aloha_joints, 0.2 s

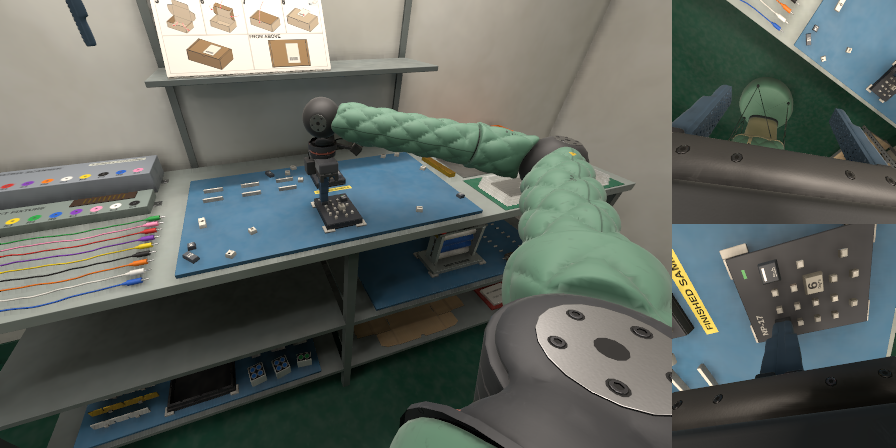R joints 78 74 -72 116 90 -97 153, 657 -454 57, 0 0 -100, -93 36 0, 0. L joints 125 25 -88 97 -56 102 -104, 641 -27 436, 0 0 -100, 0 -100 0, 110. Torso joints 485. Base. Camera 128 -59 459, 62 -51 -60, -64 -77 0
[2.181, 0.442, -1.533, 1.696, -0.985, 1.775, -1.813, 1.00, 1.369, 1.287, -1.261, 2.022, 1.564, -1.695, 2.668, 0.00, 0.485, 0.000, 0.000, 0.000]

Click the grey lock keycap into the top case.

[2.180, 0.440, -1.534, 1.693, -0.986, 1.775, -1.814, 1.00, 1.348, 1.287, -1.270, 2.020, 1.547, -1.673, 2.664, 0.00, 0.485, 0.000, 0.000, 0.000]
